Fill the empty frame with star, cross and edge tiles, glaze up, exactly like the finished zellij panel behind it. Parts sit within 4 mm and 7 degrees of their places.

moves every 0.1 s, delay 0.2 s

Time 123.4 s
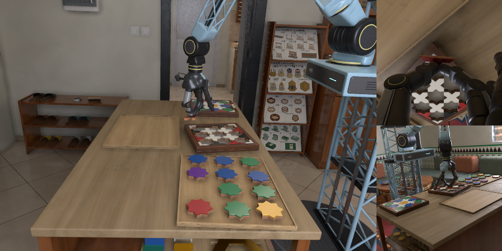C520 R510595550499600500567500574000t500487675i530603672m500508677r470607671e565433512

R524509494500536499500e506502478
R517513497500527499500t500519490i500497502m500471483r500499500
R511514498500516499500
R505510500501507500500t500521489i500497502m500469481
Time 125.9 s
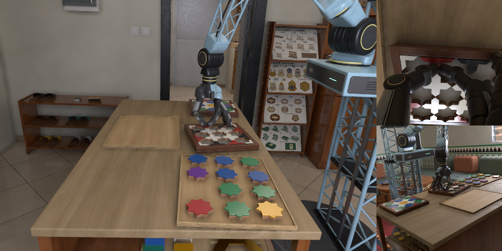C520 R524605548500600500598500521000t500487674i530599675m500509676r470601673e564438505

Rt500484500i500514489r500510492
hold
Rt500498500
hold
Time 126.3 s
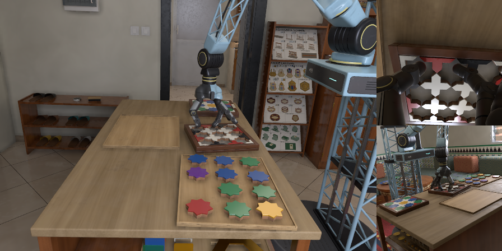C520 R524606548500600500598500521053t500461676i530619662m500537678r470622659e563438504

R500500500i500501499
R500498500
R500495500
R500491499
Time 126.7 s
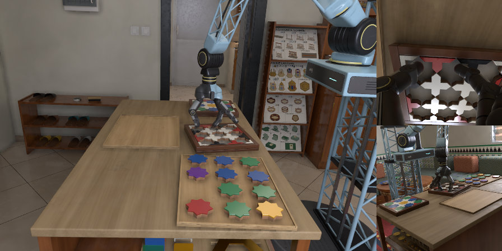C520 R524605548500600500598500521057t500459676i530624657m500539678r470624657e563438504

R501487495500498500500
R501485488500494500500
R502487477500488500500
R502490466500483500500
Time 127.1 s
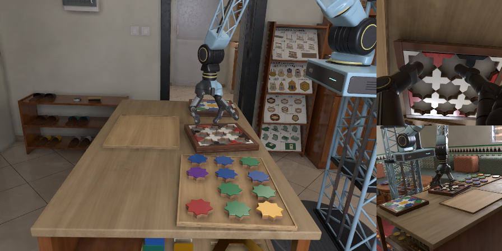C520 R524601547500600500597500523057t500459676i530624657m500539678r470624657e566435503

R504495456500481500500
R504498449500481500500
R503500447500481500500
R503501447500481500500
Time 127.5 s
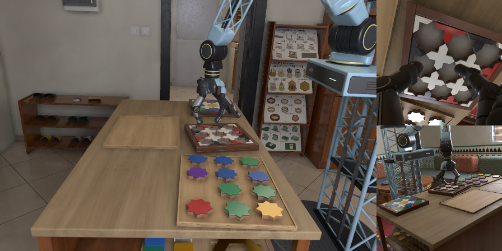C520 R525596532500600500589500546057t500459676i530624657m500539678r470624657e573430497

R503501448500481500500
R504501448500481500500
R504501447500481500500
R504501447500481500500
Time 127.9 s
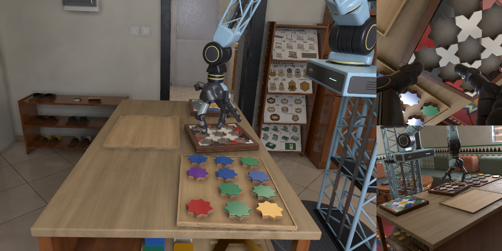C520 R526596510500600500573500569057t500459676i530624657m500539678r470624657e580429487

R503501447499481500500
R503501448499481499500e518501477
R503501449500481500500
R504502448500481500500
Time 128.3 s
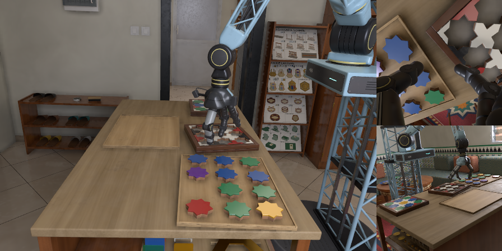C520 R528596487500600500551500586057t500459676i530624657m500539678r470624657e587430477

R504501447499481500500
R503501448499481500500
R503501447499481500500
R504502447500481500500
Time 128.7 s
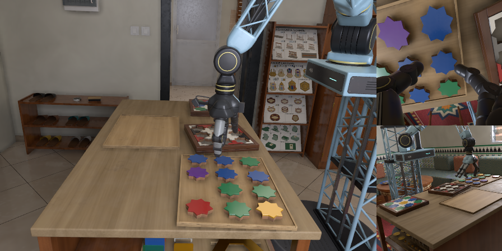C520 R530596465500600500525500597057t500459676i530624657m500539678r470624657e593432468

R503503448500481500500
R503504449499481500500
R503507453499481500500
R503511460499482501500
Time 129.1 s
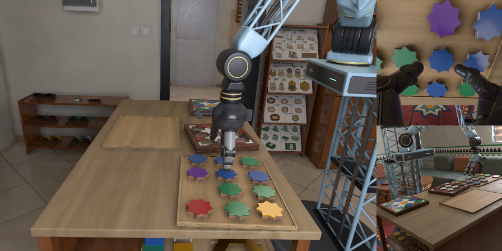C520 R531597443500600501497499600057t500459676i530624657m500539678r470624657e598436460

R503514471499486500500
R501514482499491500500
R499509493
R500504498
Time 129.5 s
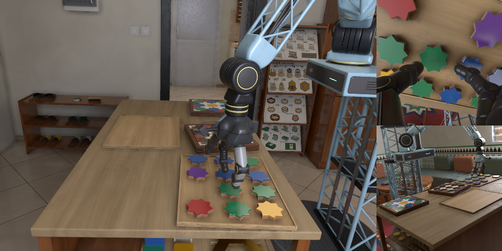C520 R533601428500600501474500597057t500459676i530624657m500539678r470624657e599442454

hold
R500501501500500500500
hold
R500502500t500502500m500498500
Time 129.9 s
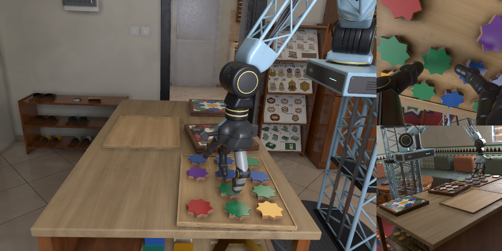C520 R532603427500600500472500596057t500459676i530624657m500539678r470624657e598444453

R501509499t500506500m500495500
R501515498500501500500t500509500m500491500
R501514498t500511500m500489500
Rt500503499m500496499
